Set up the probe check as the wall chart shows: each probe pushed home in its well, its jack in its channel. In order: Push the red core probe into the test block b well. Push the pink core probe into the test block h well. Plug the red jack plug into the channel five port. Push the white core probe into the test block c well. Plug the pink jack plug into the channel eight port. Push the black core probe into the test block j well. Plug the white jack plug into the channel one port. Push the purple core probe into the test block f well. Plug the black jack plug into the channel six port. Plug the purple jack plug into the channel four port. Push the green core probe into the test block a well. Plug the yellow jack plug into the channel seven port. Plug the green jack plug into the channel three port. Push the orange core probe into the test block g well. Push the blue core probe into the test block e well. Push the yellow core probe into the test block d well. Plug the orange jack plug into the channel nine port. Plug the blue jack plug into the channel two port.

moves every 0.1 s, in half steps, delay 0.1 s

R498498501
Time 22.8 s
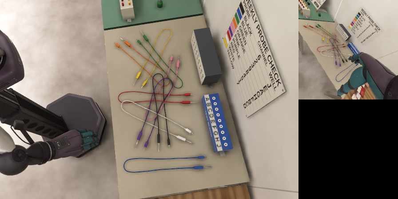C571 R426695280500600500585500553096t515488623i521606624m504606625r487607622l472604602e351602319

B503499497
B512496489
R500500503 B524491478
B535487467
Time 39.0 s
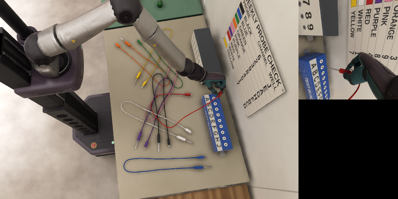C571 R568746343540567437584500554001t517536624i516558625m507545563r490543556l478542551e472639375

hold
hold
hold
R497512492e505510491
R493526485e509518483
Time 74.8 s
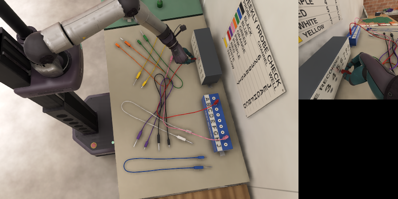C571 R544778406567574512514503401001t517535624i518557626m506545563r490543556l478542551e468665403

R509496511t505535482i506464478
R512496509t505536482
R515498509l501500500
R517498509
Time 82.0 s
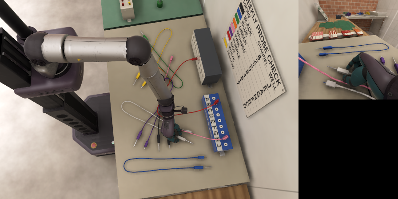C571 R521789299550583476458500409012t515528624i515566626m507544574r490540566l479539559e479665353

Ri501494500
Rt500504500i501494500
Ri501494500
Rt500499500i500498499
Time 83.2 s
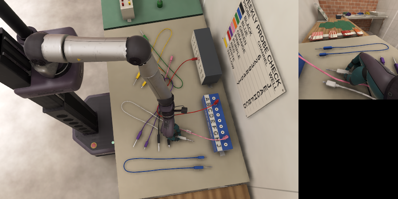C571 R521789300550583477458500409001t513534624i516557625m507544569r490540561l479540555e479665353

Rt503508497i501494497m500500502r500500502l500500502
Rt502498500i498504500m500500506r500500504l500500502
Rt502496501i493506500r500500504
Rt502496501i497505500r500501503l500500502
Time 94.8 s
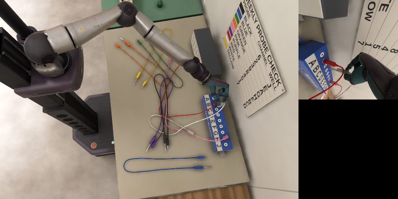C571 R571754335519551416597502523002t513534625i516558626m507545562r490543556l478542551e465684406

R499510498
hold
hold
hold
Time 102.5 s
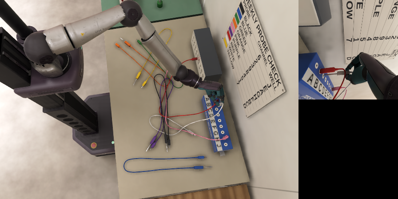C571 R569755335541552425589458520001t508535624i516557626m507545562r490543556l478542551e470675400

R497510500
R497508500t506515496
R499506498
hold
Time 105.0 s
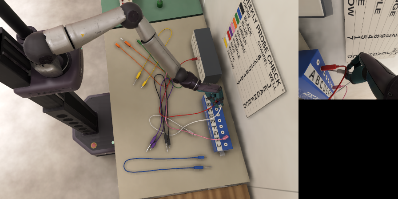C571 R569756333542552425588457520001t510536625i517557627m507545562r490543556l478542551e470677399

R498468497
R498458497t507520493i503479492
R497454500t507514496i502485495
R497454500
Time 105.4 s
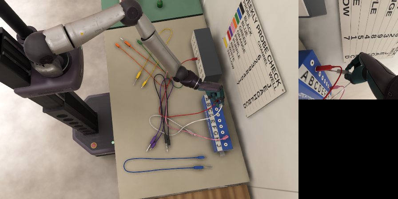C571 R569751332541552425589458520001t511535625i516557627m507545562r490543556l478542551e470673400

R499454498
R499456498t503515496
R499462498
R498470497
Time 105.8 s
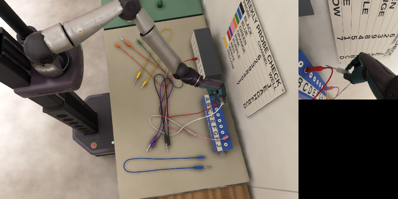C571 R569744333541552425589458520002t513534625i516558627m507545562r490543556l478542551e469667401

R499480498
hold
hold
hold
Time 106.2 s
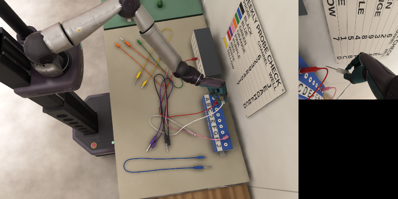C571 R569741333541552425589458520002t513534626i516558627m507545562r490543556l478542551e469664401

hold
R498500497500500503500t502516495i502483494
R500500497501500507500
R502502496500498513500i503482494e502496496
R505502496499498518500
R505504496499498521500
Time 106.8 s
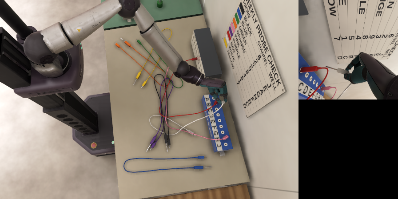C571 R569742332540554425590461520002t512534625i516558627m507545562r490543556l478542551e469663401

R505504496497498522500
R505504496497498522500
R505504496496498521500
R506504495496500521500
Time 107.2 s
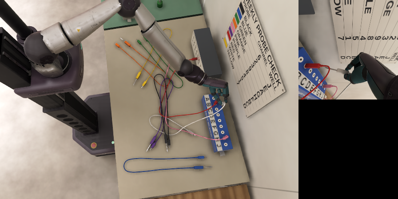C571 R570743332534557425594473521002t512534625i516557627m507545562r490543556l478542551e469662400

R506506495493500521500
R505506496493500521500e493538518
R505508496492498519500e490558526
R503508490492500519500
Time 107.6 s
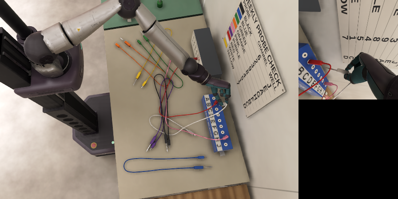C571 R571744331526558423597487522002t512534625i516557627m507545562r490543556l478542551e469667402

R505506496491500517500e466632541
R506502505493498513500e466624531
R505500509495498509500t502517495
R501500504496498505500
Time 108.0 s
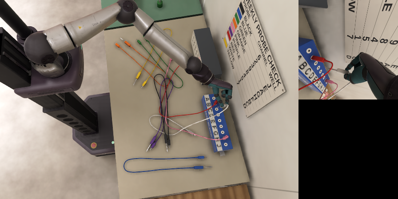C571 R572745331520557420597497523002t512534625i516557627m507545562r490543556l478542551e464685408

hold
R498498497498500501500
hold
hold
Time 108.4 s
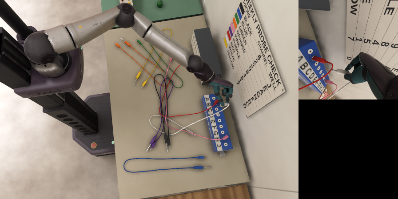C571 R572745332520556420597499523002t511534625i516557627m507545562r490543556l478542551e463687408

hold
hold
R502514503489500499500
R504524512482500496500
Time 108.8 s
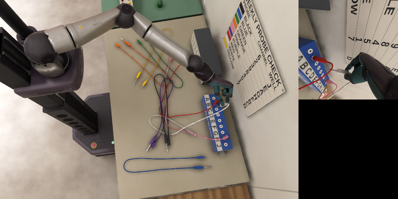C571 R572745332520556419597500523002t511534625i516557627m507545562r490543556l478542551e462690408

R504526515482500496500
R501512512
hold
hold
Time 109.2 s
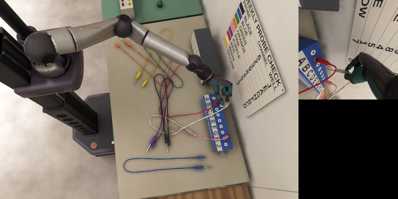C571 R573749333520548415597500523002t511534625i516557627m507545562r490543556l478542551e458704406

hold
hold
R499500498500492500500
R499500493500486500500e527424509
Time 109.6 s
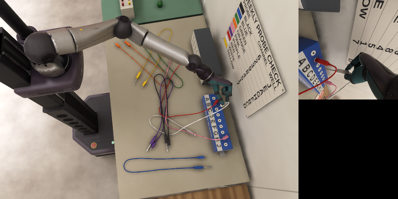C571 R573749334520548415597500523002t511534625i516557627m507545562r490543556l478542551e458705406

R497502492500482500500
R493504491500484500500
R496502505500482500500e565320444
R501498512500482500500
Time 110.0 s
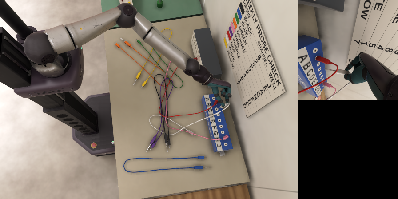C571 R573750332529547417594500533002t510534625i516557627m507545562r490543556l478542551e467679404

R502500519499484498500t504518494i502482493
R498512517494490495500t505520493i503479492e505494491
R493520518488494494500t504517495i503483494
R491524515484498492500
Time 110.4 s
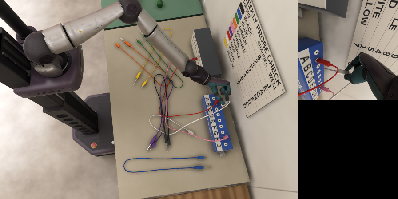C571 R574751335535545418592500540002t510534625i516557627m507545562r490543556l478542551e470670400

R493520511485500494500
R494520505
R497516500
hold
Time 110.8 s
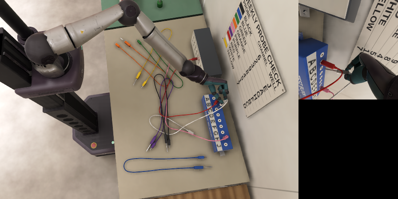C571 R573754337537538415592500540002t510534625i516557627m507545562r490543556l478542551e467679404

R498502497
hold
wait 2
R498502497
R498504497
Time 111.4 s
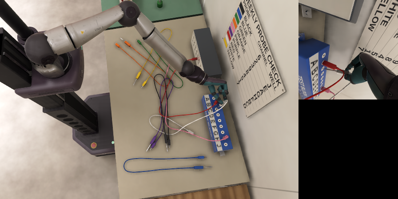C571 R573755337537538415592500540002t510534625i516557627m507545562r490543556l478542551e467680404

R498508494
R499508496
R498510497
R498508497
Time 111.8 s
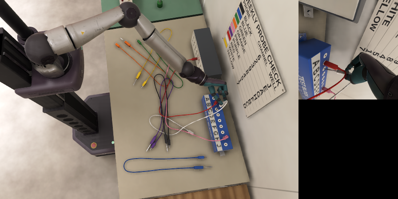C571 R573756336537537415592500540002t510534625i516557627m507545562r490543556l478542551e468681403

R496508498t506517495
R495506496
hold
hold
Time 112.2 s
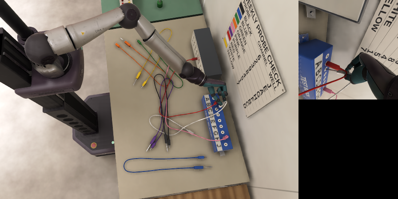C571 R573758336537537415592500540002t511534625i516557627m507545562r490543556l478542551e468682403

hold
hold
R487502493t505520494i503481493
R476506488t506523492i504478491
R473512488t506524492i504477491
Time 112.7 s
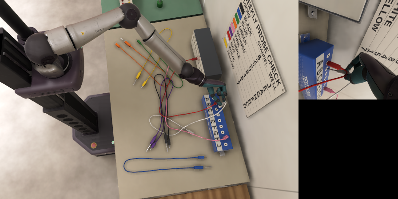C571 R572758336537538415592500540002t511534625i516557627m507545562r490543556l478542551e468682403

R479516489
R485520491t505526490i505475489
R489522493t505529488i506471487
R491528495501500502500t506533486i507467484
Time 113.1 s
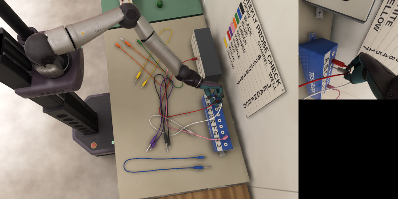C571 R569760335537537415592500540002t513535625i516557627m507545562r490543556l478542551e467682403

R494530495t506536483i508464481
R494532495t506539481i508461478
R494536495t508542478i509458475
R494536495
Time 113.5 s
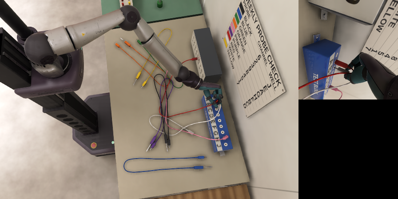C571 R569764335538537415591499540001t512535625i516557627m507545562r490543556l478542551e467685402

R494534495
R492538496
R492540496
hold
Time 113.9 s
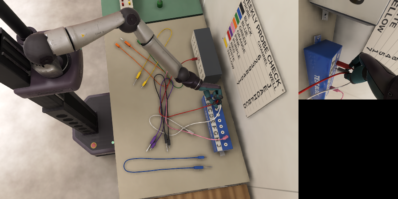C571 R570765335538537415591497540001t512536625i516558627m507545562r490543556l478542551e468687401

hold
hold
R494528495i509459476
R495516496t507531486i507468484m500500502r500499502l500499501e496506505
R498506497t504510496i502489495m500499507r500499504l501499503
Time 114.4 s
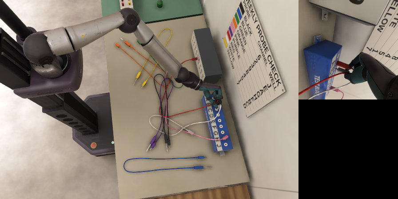C571 R570765335538538416592497540001t512536625i516558627m507545563r490543556l478542551e468687401

R499500498t503495499i499506498m500499507r500497507l501498507
R499498498t503493499i499507498m499499508r500498508l500499505
R497494500500500503500t504494500i499508499m499500507l500499502
R497488502504506502500t503495500i500505500m499500507r500500502l500500502
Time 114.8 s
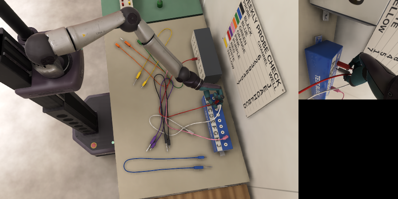C571 R570765335537538415592500540009t515529624i515564625m506543571r490540565l478540557e467686402

R498484507509512505500t501499500i500501500r500500501
R499476516519520511500m500500504
R499470521525524513500l500500501
R497472522527524512500t499502500m500500501
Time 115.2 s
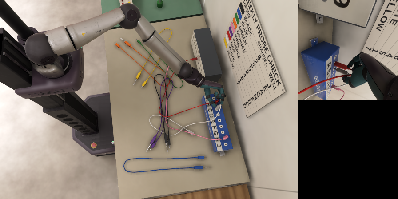C571 R569763336529545415594501533012t516527624i515565625m506543576r490540566l478540558e468682403

R498476520523518510500m500500499
R499484511513512507500i500500501m500500498
Rt499502500l501499501
Rt499502500m500500498
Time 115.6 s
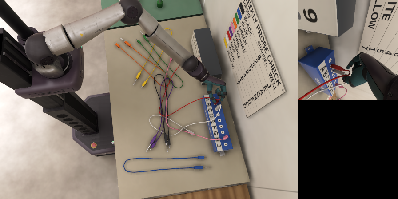C571 R569760340518556419597503523011t515528624i515566626m506543575r490540566l478539559e471669397

hold
hold
Rt500502500
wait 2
R498506491502500499500
R499514486
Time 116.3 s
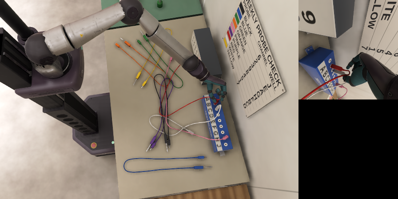C571 R569759340517556419597503523010t515529625i516565626m506543574r490540566l479539560e471668397

R500524474502500496500
R502530470501500494500t500501499
R501528472
R501518479
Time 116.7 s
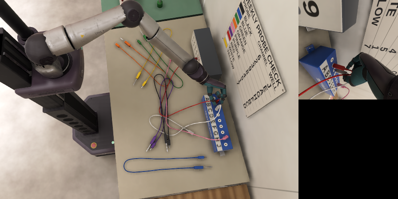C571 R569763337518556419597502523010t515530625i516565626m506543574r490540566l479539560e472673396

R499510486t500499500
Rm500500501
hold
Rm500501502
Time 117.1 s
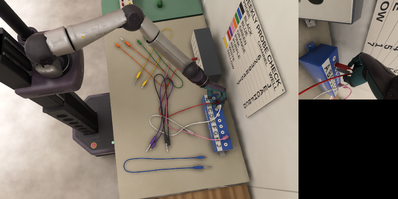C571 R570765334519556419597500523009t515530624i516565626m506543573r490540566l479539560e472676395

hold
hold
Rt500504501i500494500
Rm500500501
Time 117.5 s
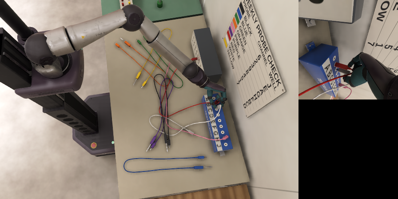C571 R570765334519556419597500523010t515529624i516565626m506544574r490540566l479539560e472676395

Rt500505500i500493500
Rt500506500i501493500
Rt500504499i500496499
Rt501515496i502486495m500500499r500501498l500501498
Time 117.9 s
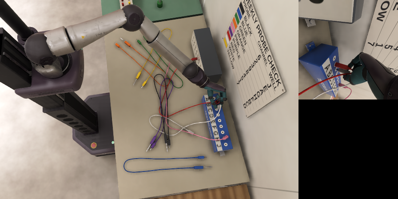C571 R570765334519556419597500523004t515533625i516559627m506544573r490540566l479539560e472676395

Rt502525491i504477490m500500497r500500497l500500497
Rt503529489i505473488l501500497
Rm500500497r500500497l501500497
Rm500500497r500500497
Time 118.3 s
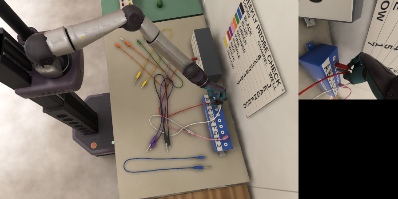C571 R570765334519556419597500523001t515535625i517558626m506544570r490540563l479539556e472676395

Rm500500497r500500497l500500498
Rm500500497r500500497l500500498
hold
Rm500500497r500501497l500501498
Rt503528488i505473487l500501498
R495508496t505539480i507463479m500500497
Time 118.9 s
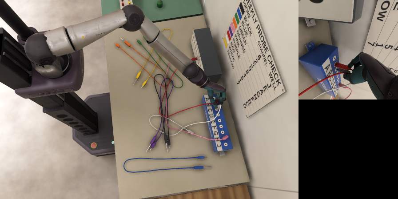C571 R570765334519556419597500523001t515535625i516558626m506544566r491540559l479540553e472676395

R492518496t506540479i508461477r499501499l500501499
R492526496t506540479
R492530496m500500499r499501499l500501499
R495528496r500502499
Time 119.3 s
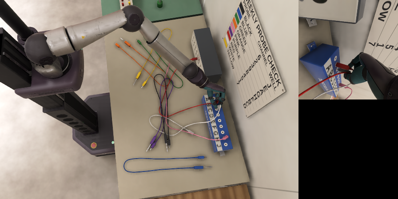C571 R570767334519556419597500523000t514536625i516558626m506545563r490541557l478541551e472679395

R495526496
hold
hold
R492522496
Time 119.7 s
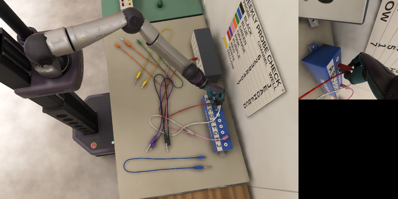C571 R570768334519556419597499523001t514536625i516558626m506545562r490543556l478541551e472679394

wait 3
R495518496t506538480i508462478
R495512496t504526488i505474487m500499504r500499502l500499501
R498506497t502506497i501494497m500497506r500499504l501498506
R498502497t501495499i499505499m500500508r500498509l501498505
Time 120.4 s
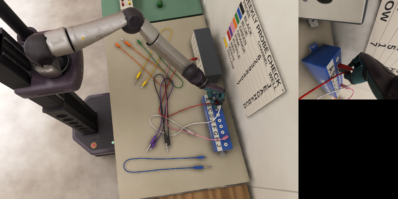C571 R570768334519556420597499523001t514535625i516558626m506545562r490543556l478541551e472679394

Rt501495500i499507500m500500508
R496502498t501495500i499507500m500500509l500500502
R496500501i500504500m500500508r500500502l500500502
R494498505t500499500i500501500m500501508
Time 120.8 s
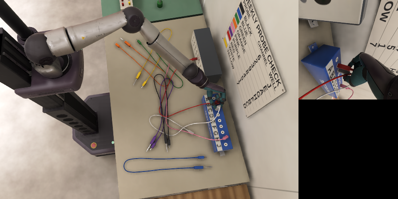C571 R570767335519556420597500523009t515529624i515565625m506542568r490541565l479539557e472678395

R491490517t500501500i500499500m500501508l500500502
R487478533501500502500m500502508
R480460553507502502500m499503508
R470444566512504503500
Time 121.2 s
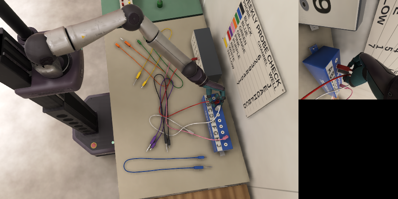C571 R569766337519556420597500523009t515529624i515564625m507542576r490541566l478539559e471676397

R453428577529510505500m500500499
R440418582545516508500m500498497
R427416585561522511500m500498496
R418420584571524510500m500499498
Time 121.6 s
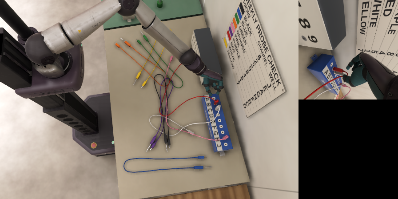C571 R563756349514567427598500519009t515529624i515564625m506544578r490541566l478539559e468659402

R413434583579526510500m500500498
R409450586582526507500
R409468586584528503500
R408484584583528499500m500501499
